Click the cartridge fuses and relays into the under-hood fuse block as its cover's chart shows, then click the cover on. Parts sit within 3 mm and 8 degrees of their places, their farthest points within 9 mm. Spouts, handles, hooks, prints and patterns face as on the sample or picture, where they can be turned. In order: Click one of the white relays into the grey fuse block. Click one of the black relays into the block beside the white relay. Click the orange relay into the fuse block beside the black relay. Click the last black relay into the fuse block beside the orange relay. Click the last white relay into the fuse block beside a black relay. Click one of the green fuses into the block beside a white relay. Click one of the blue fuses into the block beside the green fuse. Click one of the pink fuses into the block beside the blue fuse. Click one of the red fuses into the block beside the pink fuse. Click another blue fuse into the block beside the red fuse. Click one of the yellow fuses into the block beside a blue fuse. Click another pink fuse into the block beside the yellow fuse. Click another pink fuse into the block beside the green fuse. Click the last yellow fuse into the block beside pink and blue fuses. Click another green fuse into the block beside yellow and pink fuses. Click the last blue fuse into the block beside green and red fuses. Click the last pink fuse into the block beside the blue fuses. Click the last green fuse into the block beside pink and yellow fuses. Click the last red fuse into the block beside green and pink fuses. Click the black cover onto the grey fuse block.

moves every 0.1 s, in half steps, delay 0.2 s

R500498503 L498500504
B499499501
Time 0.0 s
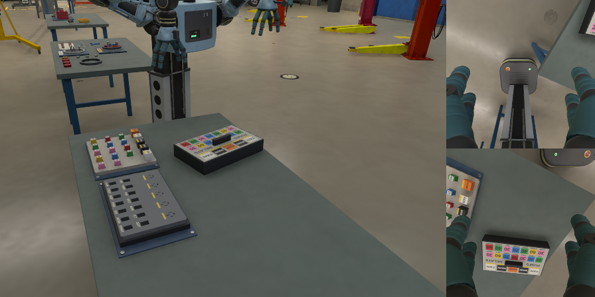C527 R450582591500600500564500577112t519434631i519566631m481566631r481434631e380522624 L546557635500600500436500423112t519566631i519434631m481434631r481566631e536517710

B497497503
L498498504 B493493505
B490489508
B486486510
B483483513
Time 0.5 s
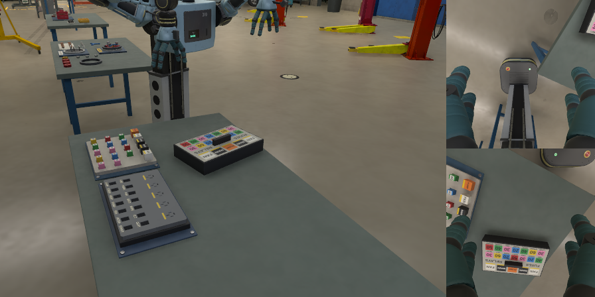C527 R448582591500600500563500578112t519434631i519566631m481566631r481434631e378522622 L544557636500600500437500422112t519566631i519434631m481434631r481566631e532517710

B480480515
B477477518
B474473520
B472470523
B469468525
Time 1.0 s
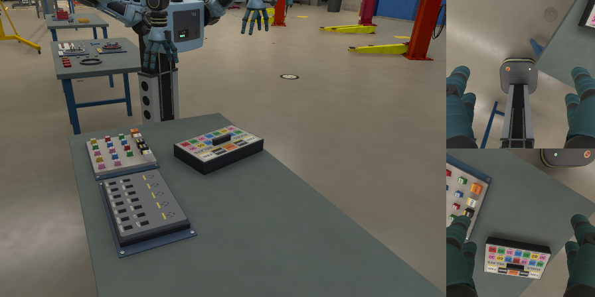C527 R440582589500600500558500581112t519434631i519566631m481566631r481434631e368522616 L532557640500600500442500418112t519566631i519434631m481434631r481566631e516517714

B466465527
B464462528
B462459530
B459457532
B457455534
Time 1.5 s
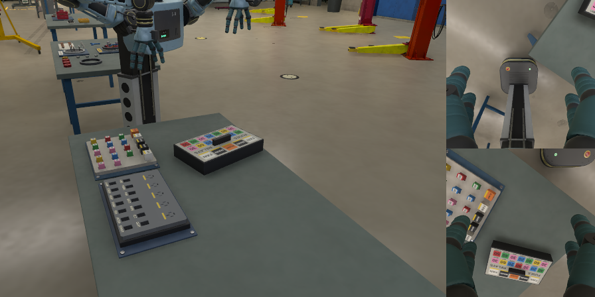C527 R428582586500600500550500587112t519434631i519566631m481566631r481434631e355522607 L515557645500600500450500413112t519566631i519434631m481434631r481566631e495517716

B456454535
B455452536
B454450538
L500500503 B452449539
B451448539
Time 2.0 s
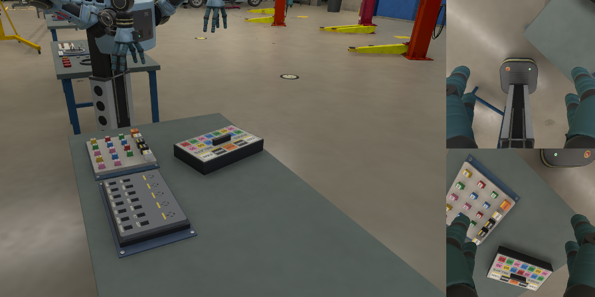C527 R410582578500600500537500593112t519434631i519566631m481566631r481434631e333522587 L487557649500600500463500407112t519566631i519434631m481434631r481566631e454517717

B450447539
B450446540
B449446541
B449446541
B450446540
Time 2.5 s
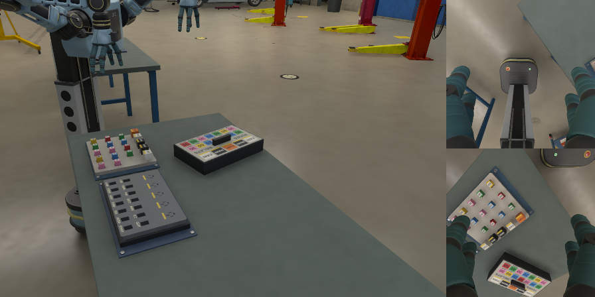C527 R394582568500600500524500597112t519434631i519566631m481566631r481434631e319522569 L461557650500600500476500403112t519566631i519434631m481434631r481566631e423517712

B450446540
B450446540
B451447540
B452449538
B453450537
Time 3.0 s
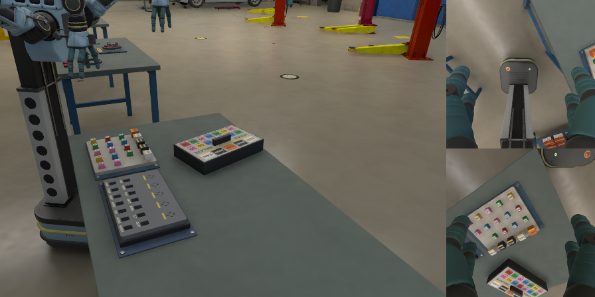C527 R378582554500600500508500600112t519434631i519566631m481566631r481434631e304522543 L432557645500600500492500400112t519566631i519434631m481434631r481566631e384517702

B454451537
B456453536
B458455534
B459457532
B461459530
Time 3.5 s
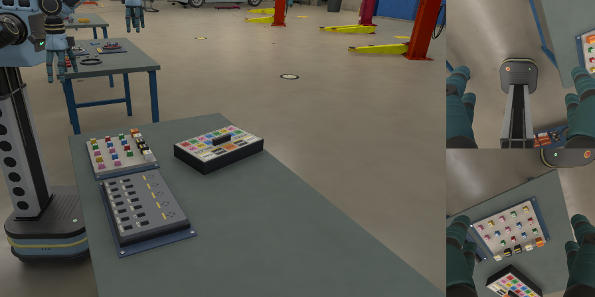C527 R365582539500600500493500600112t519434631i519566631m481566631r481434631e293522514 L404557637500600500507500400112t519566631i519434631m481434631r481566631e345517683

B464462529
B466465527
B468467525
B471470523
B474473521
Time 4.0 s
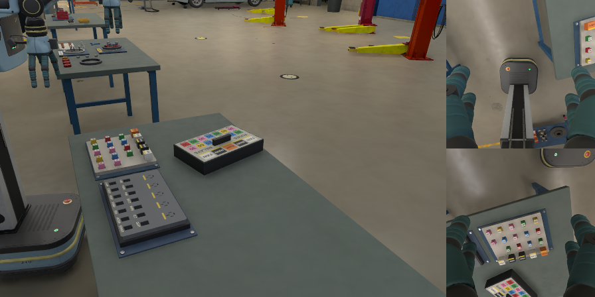C527 R357582527500600500482500598112t519434631i519566631m481566631r481434631e288522494 L385557628500600500518500402112t519566631i519434631m481434631r481566631e321517668

B477476518
B480479516
B483482514
B486486511
B489489508
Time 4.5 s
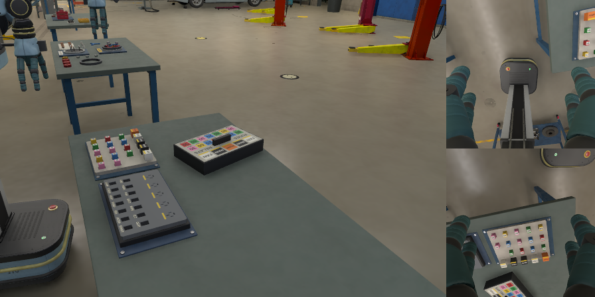C527 R353582519500600500476500597112t519434631i519566631m481566631r481434631e286522483 L375557623500600500524500403112t519566631i519434631m481434631r481566631e310517659

B492493506
B496496503
hold
B500497501
B501493503
